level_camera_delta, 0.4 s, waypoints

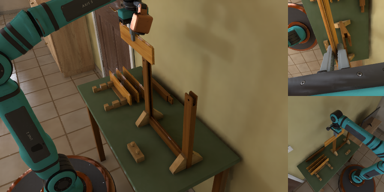R -59 427 975, 0 100 1, 88 0 47, 9. Base. Camera 1585, -3 60 80, 100 5 0

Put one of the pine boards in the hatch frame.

R609511359499500499491
